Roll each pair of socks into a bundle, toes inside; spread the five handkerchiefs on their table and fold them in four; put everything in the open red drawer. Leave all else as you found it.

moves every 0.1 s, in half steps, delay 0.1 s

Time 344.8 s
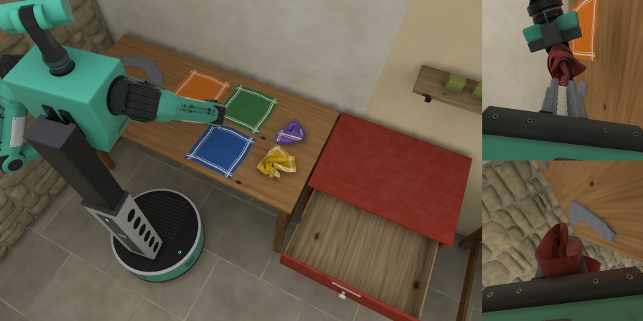C559 R353858571423533555510590458019e461800488 L342850544564527572472595488013e252803436

hold
hold
hold
hold
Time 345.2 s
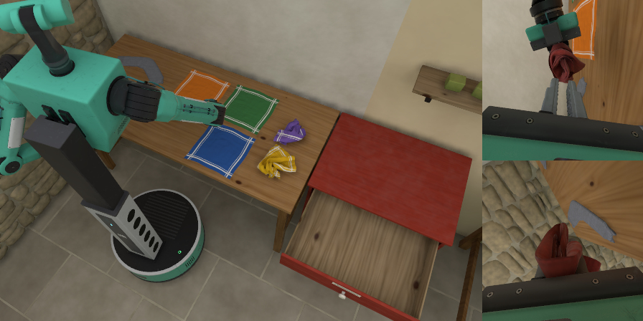C559 R353858571423533555510590458019e461800488 L340849541564527572472595489013e252801433

hold
hold
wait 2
R518506486498498492500
R535512476496496484500 L501498497
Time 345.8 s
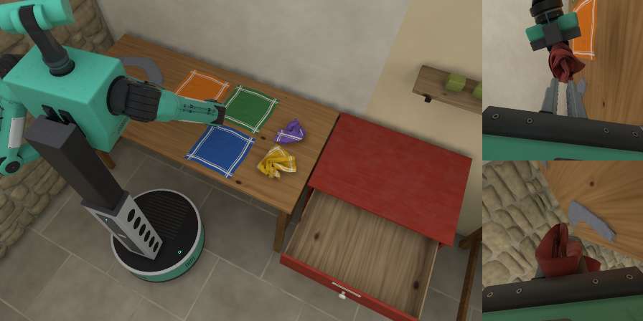C559 R353858571423533555510590458019e461800488 L340849541564527572473595489013e252801433

R542514472495494482500
R540516473495494482500
R537518472494494480506
R536518473494494480500 L499500498
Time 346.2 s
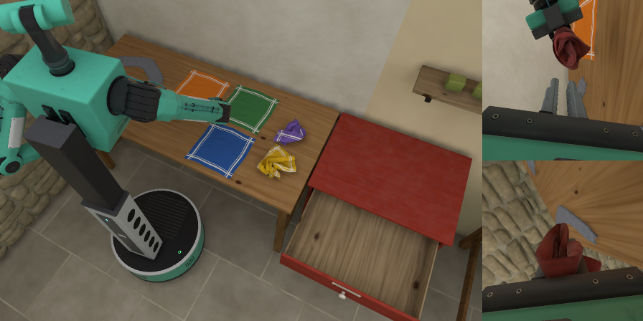C559 R361861566426544551522587456019e468795487 L340849541564527572473595489013e252801433

R535520476494494480500
R533520476495494482500
R533522476495494482500
R531522477494494480500
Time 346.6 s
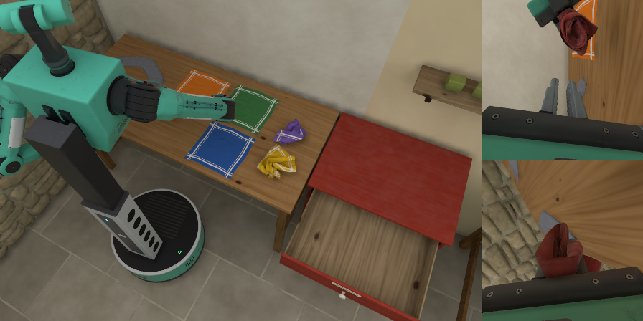C559 R369866561432556546536581454019e473791488 L340849541564527572473595489013e252801433

R529522478494494480500
R528522479494494480500e509486504
R527524482494494480500
R524524481493496481500
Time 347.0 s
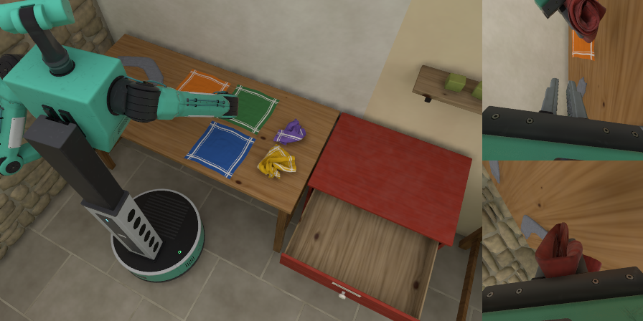C559 R376871557439567541549574453019e476787488 L340849541564527572473595489013e252801433

R525524483494496480500
R523524484494494480500
R520526486494494480500
R518526486495494482500
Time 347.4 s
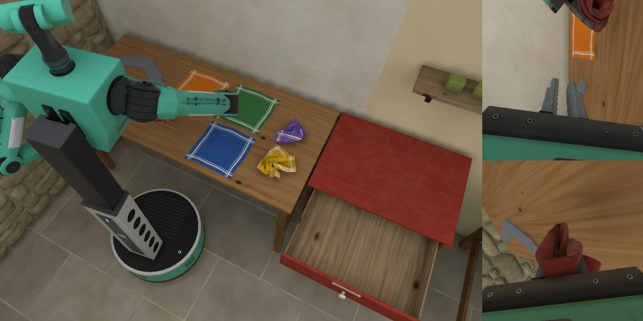C559 R381876553447577536561564452019e476785490 L340849541564527572473595489013e252801433

R513526486
R512524487
R511526490499500498500
R511528490
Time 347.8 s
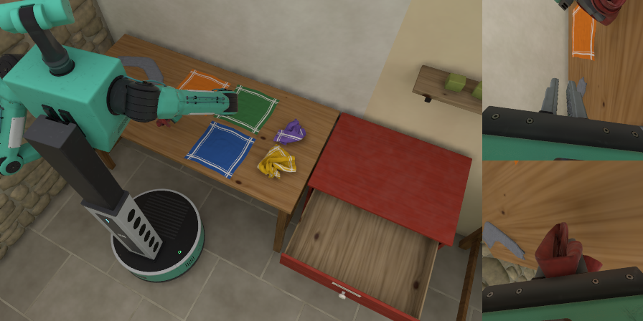C559 R385882551453582533567558453019e476786491 L340849541564527572473595489013e252801433

R509530491
R509532491
R507534492
R505532493
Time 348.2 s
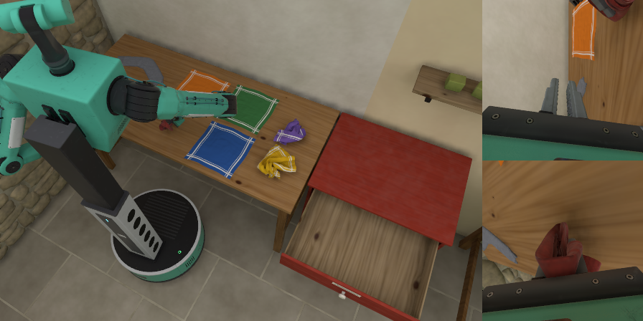C559 R387889549453582533567557453019e474788490 L340849541564527572472595489013e252801433

R503518496
hold
hold
R499498498
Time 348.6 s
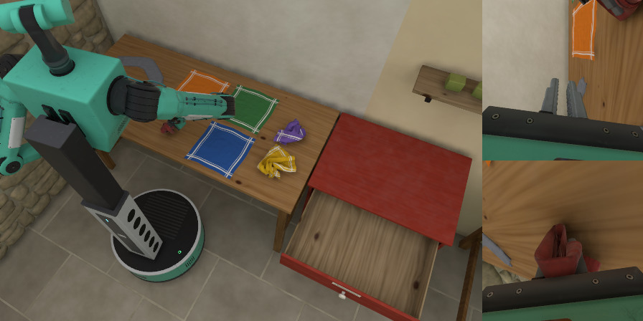C559 R388894549453582533567557452019e472790490 L340849541564527572472595489013e252801433

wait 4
R503496496500500500510
R506492495500500500523
R506490495
R506492495500500500512
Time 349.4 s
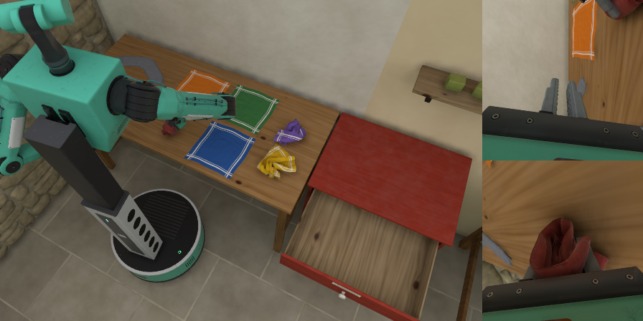C559 R389893548453582533567557452042e473789489 L340849541564527572473595489013e252801433

R507492492
R507492492500500500513
R505492493
R506492495500500500512
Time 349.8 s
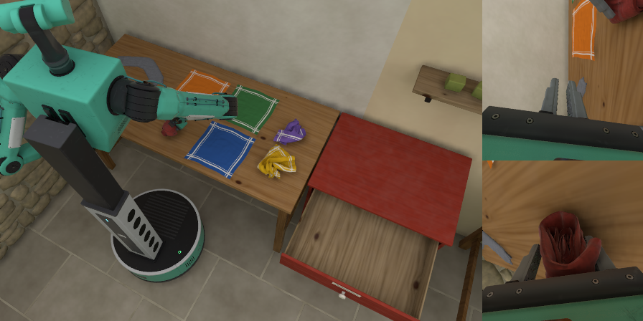C559 R390892547453582533567557452067e475788488 L340849541564527572473595489013e252801433

R506492495
R506492495502500499513
R505492493
R505492493
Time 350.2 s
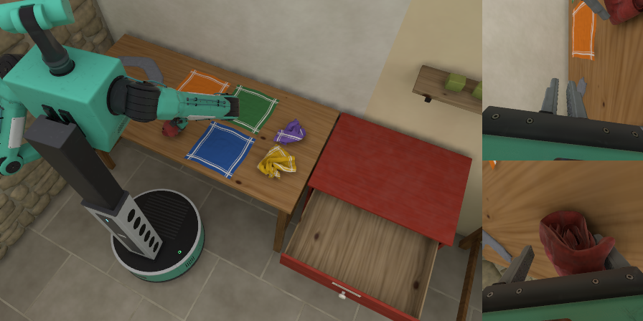C559 R392890546453582533567557453092e477788486 L340849541564527572473595489013e252801433

hold
R501496497
hold
hold
hold
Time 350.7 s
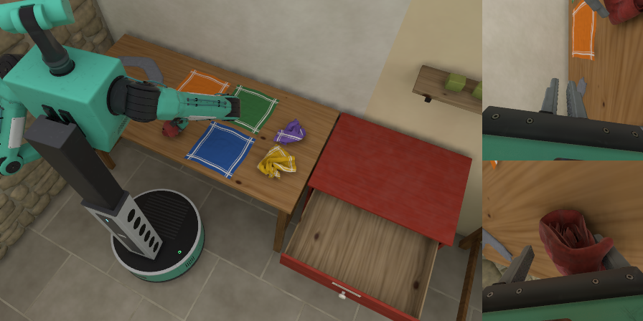C559 R392889545453582533567557453092e478787485 L340849541564527572472595489013e252801433

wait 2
R496504502494500492503
R491506505487500484505e480490544
R488506506486500482500e474490549
R490508507487500480500
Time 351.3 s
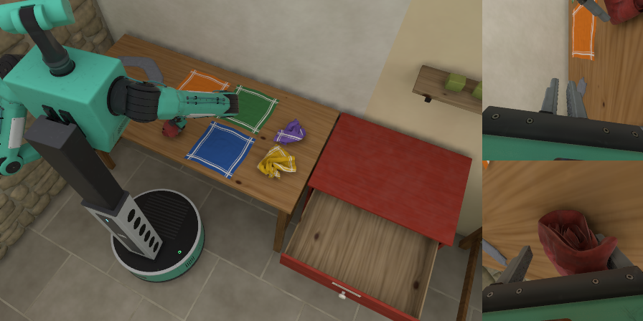C559 R391890546460587528571549450097e476786490 L340849541564527572472595489013e252801433

R489508505487500480500
R488506504486500482505
R490508503486500482500
R491510505487498480503
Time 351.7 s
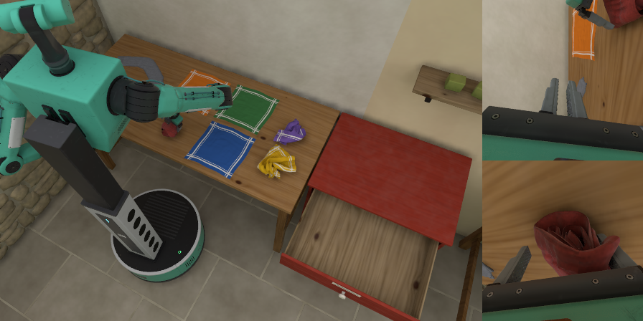C559 R389892548471593520576535446102e469785499 L340849541564527572473595489013e252801433

R491510505487498480500
R493510504486500482500
R493508504486500482500
R493508504488500481505
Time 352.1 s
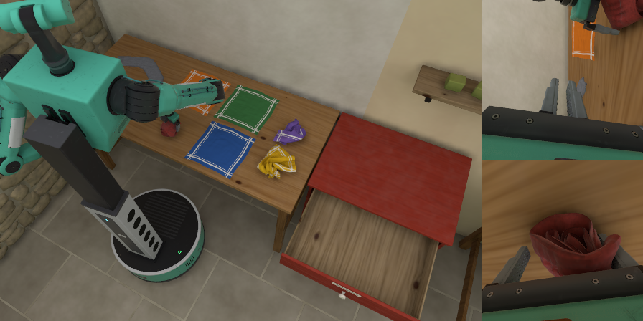C559 R387895549486599509581516443105e461785506 L340849541564527572473595489013e252801433

R493510504488500481500
R492510502488500481500
R496506500492500488500
hold
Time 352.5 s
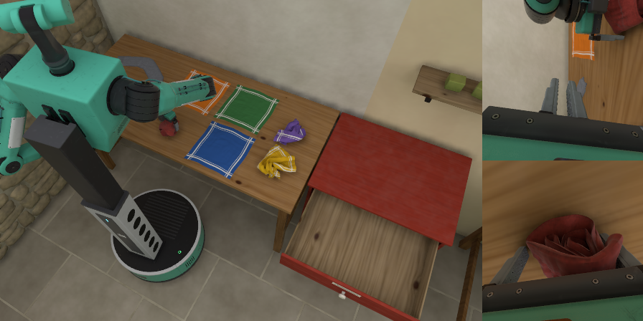C559 R386897550499600501582502442110e450786512 L340849541564527572473595489013e252801433

hold
hold
hold
hold
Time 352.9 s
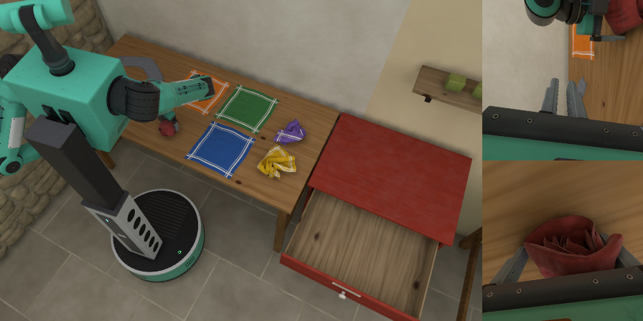C559 R386897550500600500582500442110e449786513 L340849541564527572473595489013e252801433

R500500500
R502500499
hold
hold
hold
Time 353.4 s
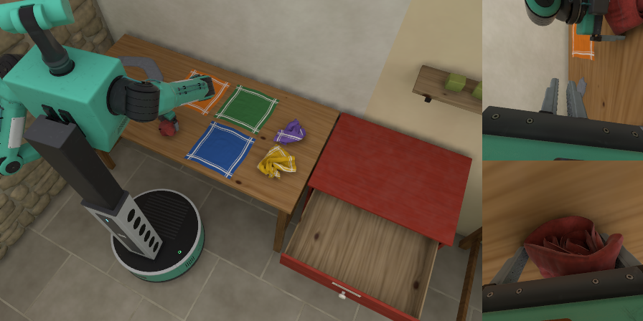C559 R386898550500600500582500442110e449786513 L340849541564527572473595489013e252801433

hold
R506498495
R511498490
R512498489
R512498489
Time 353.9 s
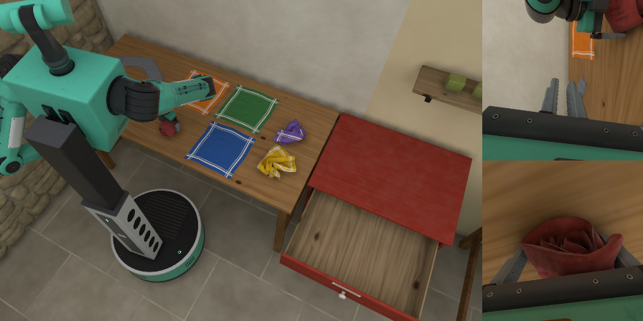C559 R388898549500600500582500442110e450786512 L340849541564527572473595489013e252801433

R512498489
R512500489
R512500489
R512498489
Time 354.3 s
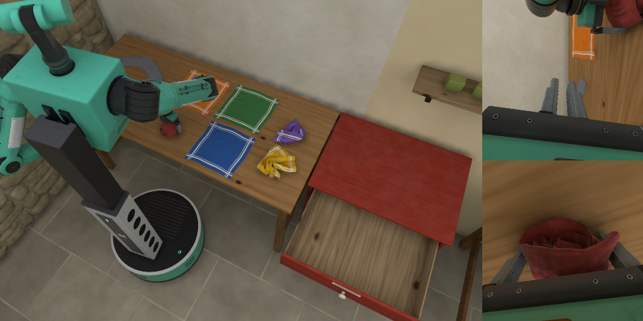C559 R390898547500600500582500442110e453785511 L340849541564527572473595489013e252801433

R508498494
hold
hold
hold
hold
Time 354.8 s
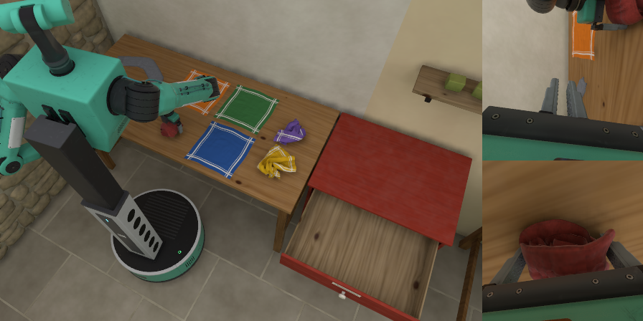C559 R392898546500600500582500442110e455785510 L340849541564527572473595489013e252801433

hold
R496498500
R491496505
R491494505
R495490503
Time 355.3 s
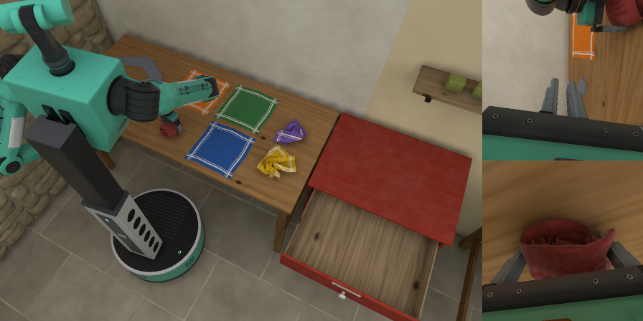C559 R391897547500600500582500442110e454785511 L340849541564527572473595489013e252801433

R497482499
R501470497
R502456499
R500444500
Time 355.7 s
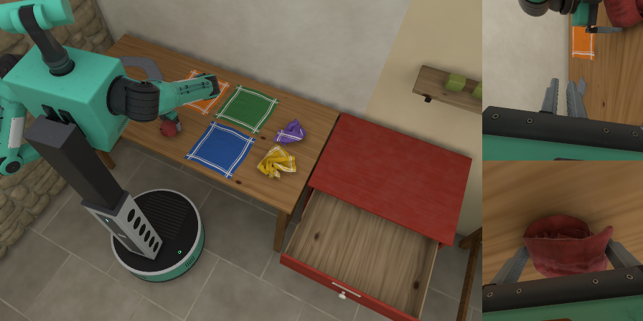C559 R390894547500600500582500442110e455783512 L340849541564527572473595489013e252801433

R501440497
R502440499500502500490
R504442498500506500500
R506444499500510500486
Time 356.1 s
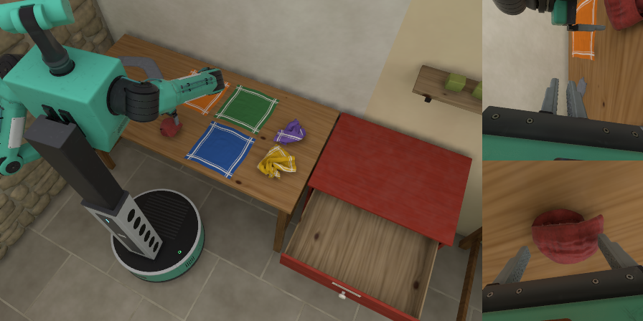C559 R390880548500600500581500441100e460777513 L340849541564527572473595489013e252801433

R510444502500512500500
R517444503500514500490
R522442504500514500500
R524442503498514501490
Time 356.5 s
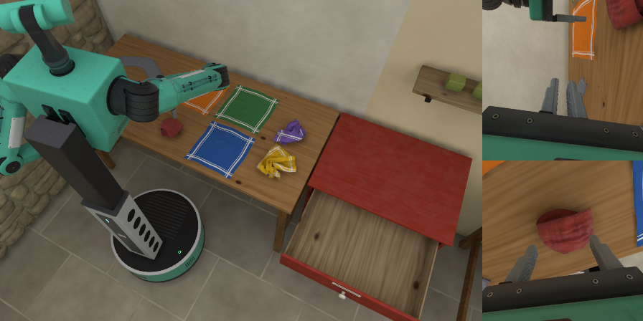C559 R393867548500600500575500434080e467770513 L340849541564527572473595489013e252801433

R527442504500514500500e530462498
R527446504499512498500
R516464505499508498500
hold
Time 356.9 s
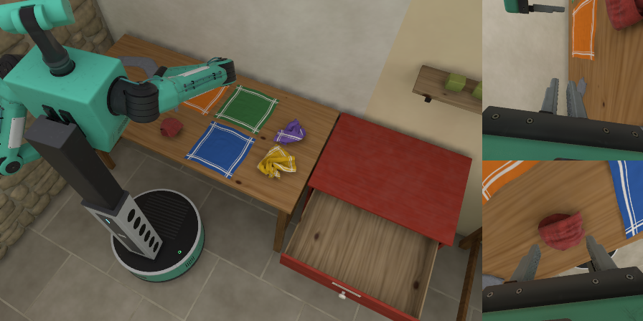C559 R399856550500600500568500427070e473763512 L340849541564527572473595489013e252802433

hold
hold
hold
R501498497
B502505500
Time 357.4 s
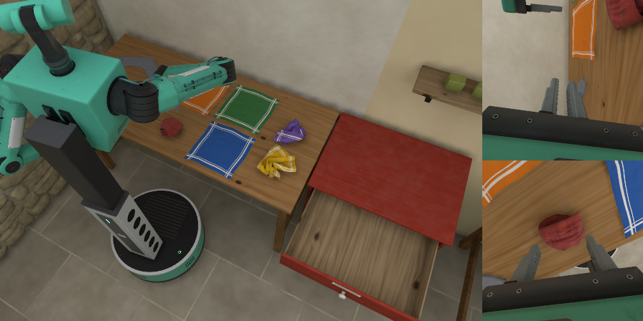C559 R399855550501600499568499426070e474762512 L340849541564527572473595489013e252801433

B507513500
B512522500
B516531500
B519539500
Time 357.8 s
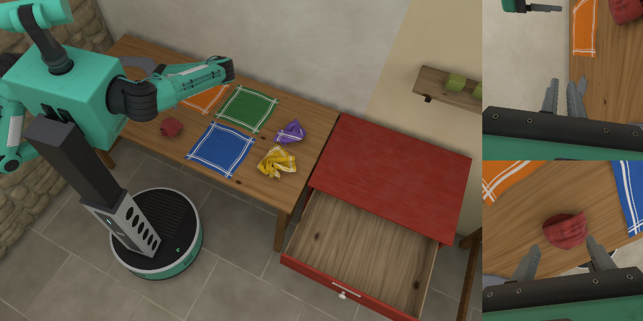C559 R396855553500600500568500426070e470762516 L337848545563527572472595489013e248802437

R494500501500500500500 B523546500
R496498497 B526551500
B528555500
B529557500
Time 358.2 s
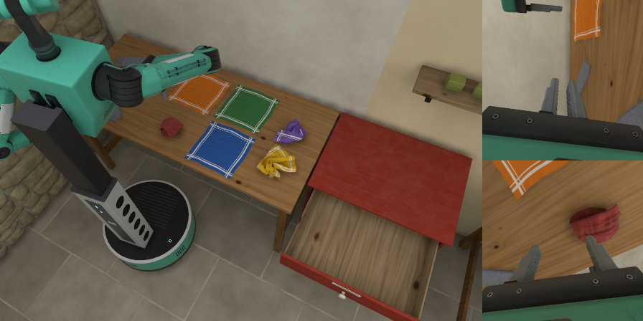C559 R380855569500600500568500427070e455762532 L321849561564527572472595489013e232802453

B530559501
B530560501
B529558500
B528555500
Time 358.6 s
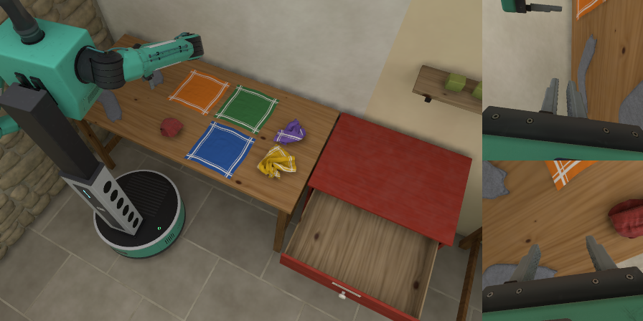C559 R362855588500600500568500427070e435762553 L303849579563527572472595488013e212802473

B526551500
B523545500
B519538500
B515531500
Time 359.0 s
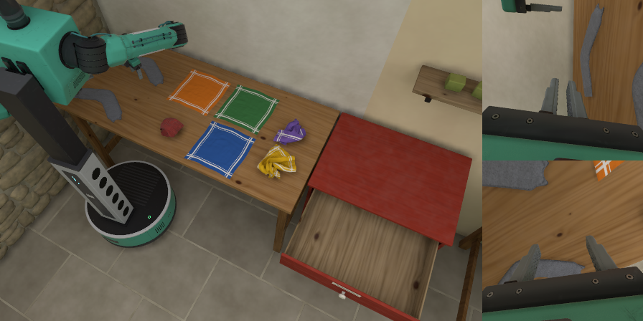C559 R343855607500600499568499427070e417762571 L284849598564527572473595488013e195801491

B511522500
B507513500
hold
hold
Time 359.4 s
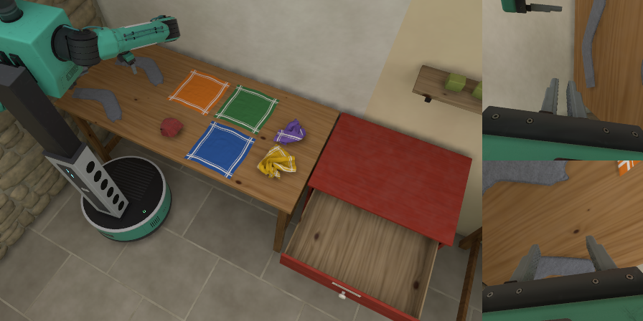C559 R333855617501600499568499427070e409762579 L274849608564527572473596488013e187801499

hold
hold
hold
hold
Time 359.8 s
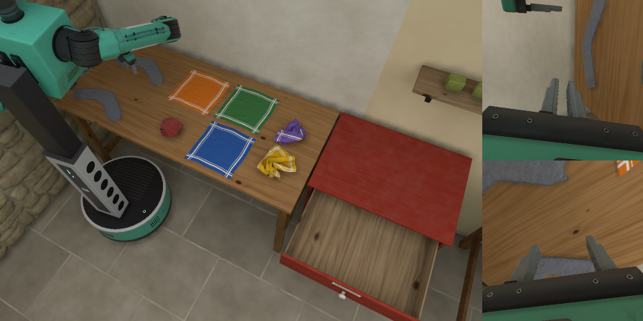C559 R334855616500600500568500427070e409762579 L275849608563527572472595489013e187801499

L500498500
L507498501507504505500
L515496508516510510500
L524494517524514517500
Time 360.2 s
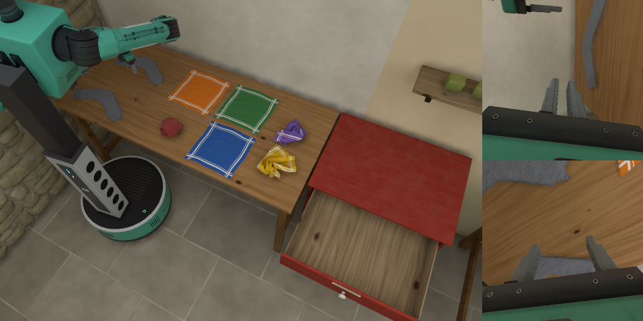C559 R333855617500600500568500427070e409762579 L275849609564526572471595491013e187802500

L532494524534518523500
L542494530544524529500
L553496533550528537500e531538547
L561498536558534542500e535542556
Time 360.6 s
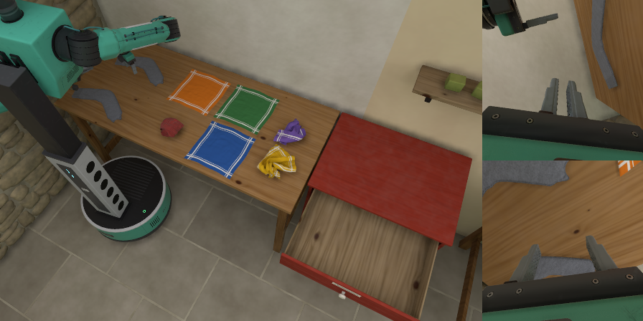C559 R334855617500600500568500427070e409762579 L283848614570520568456588519013e192808505

L567502540565538548500e542544564
L571506542571540551500e546544573
L573512546576542556500e553542581
L572520549580544560500e557538585
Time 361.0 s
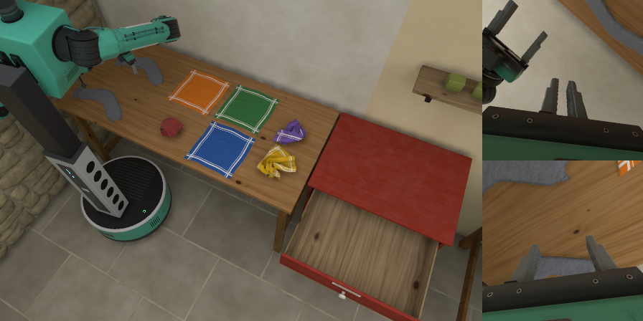C559 R334855617500600500568500427070e409762579 L298848624582517555444547568013e202817519

L570524554582548564500e563534593
L564530559582552568500e566526599
L552534563579556572500e570520601
L535538568576558574500e570512601
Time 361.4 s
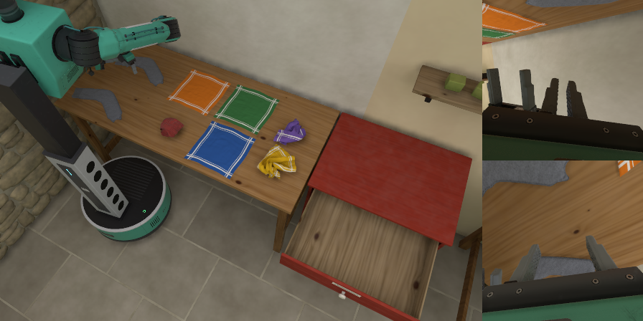C559 R334855617500600500568500427070e409762579 L311853634588527539465482592013e215824538

L516540571567560574500e569504600
L494538573558560574500e568496598
L476530571549558574500e565490592
L460520567537558573500e563484587
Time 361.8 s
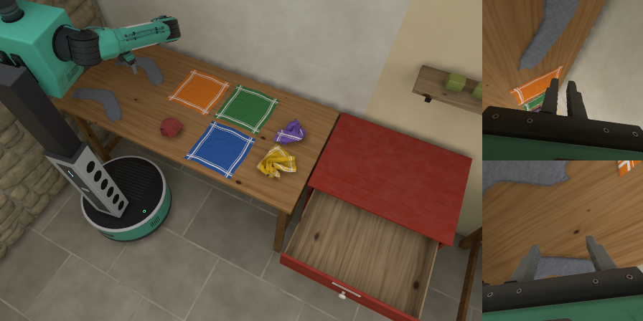C559 R334855617500600500568500427070e409762579 L317863652576562520538432563013e230825560

L449510562527554570500e561478584
L443498556517550563500e555474577
L441486548509544558500e549472569
L443476538504538552500e545472562
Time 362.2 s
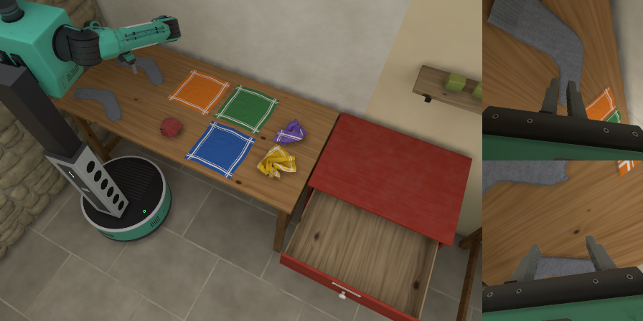C559 R334855617500600500568500427070e409762579 L307865666543590511587456522013e242821577

L448470531499532546500e541472553
L455468523497526538500e535474547
L463468516495520530500e528476537
L471474510494514523500e520480530
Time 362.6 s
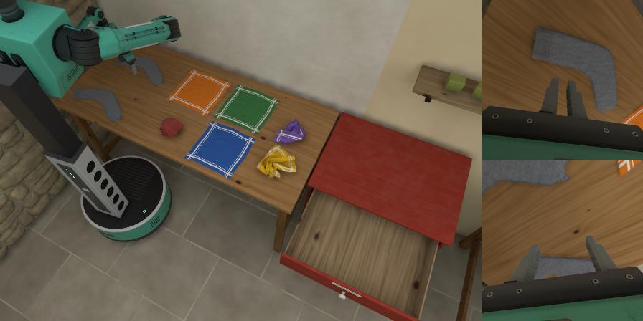C559 R334855617500600500568500427070e409762579 L296859674512599504599488497013e250816588

L480480506497510515500e516486523
L489488501497506508500e509492513
hold
hold
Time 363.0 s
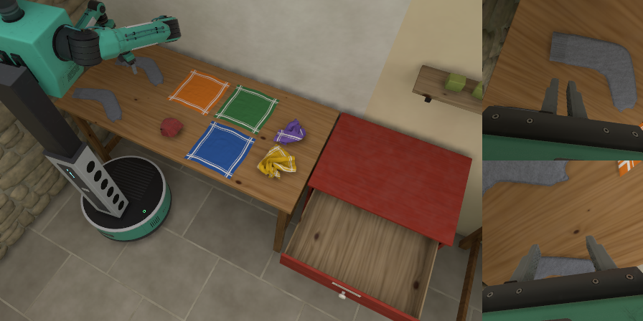C559 R334855617500600500568500427070e409762579 L292855676500600500599500489013e253813592

hold
R499504498 L499504498
R499516498e498518501 L497516499e503514505
R499532498e498534501 L497532499e503532505
R499544498e498546501 L499546498e502542504
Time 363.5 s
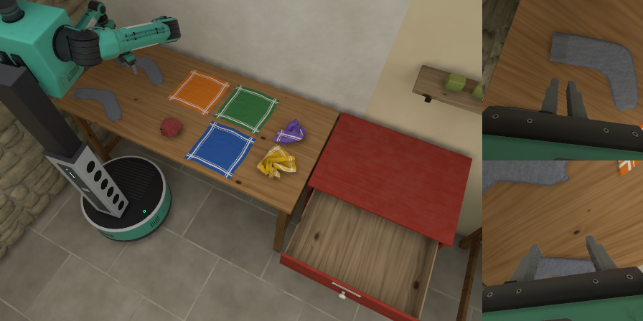C559 R334857617500600500568500427070e409763579 L292857676500600500599500489013e254814592

R499552498e496550500 L501552497e500542504
R499548498e497546499 L499546498e500540504
R499540498e498542501 L499540498e502538504
R499536498e498540501 L499536498e502538504
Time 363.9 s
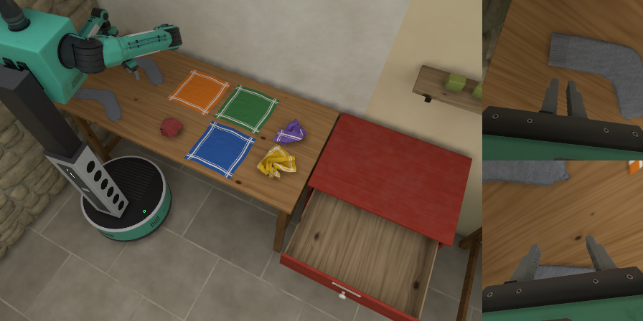C559 R334868617500600500568500427070e409774579 L292868676500600500599500489013e253824592

R499532498e501538502 L498534496e503538505
R499522498e503530501 L499522498e501534506
hold
hold
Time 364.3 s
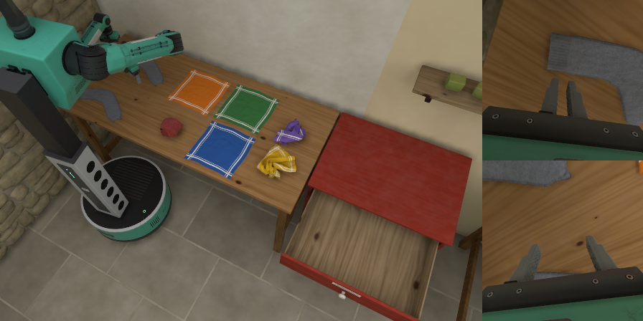C559 R334875617500600500568500427070e409781579 L292875676500600500599500489013e254833592

hold
hold
hold
R514506518500506500497 L499506503500500500507
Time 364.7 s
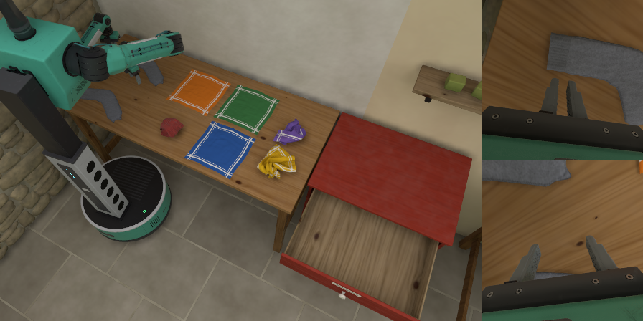C559 R334875617500600500568500427070e409782579 L292875676500600500599500489013e253833592

R527512536500510500500 L502514508500500500514
R535516543500512500500 L505518509
R535516543500512500497 L505516509500500500508
R534514541502512499500 L505516509
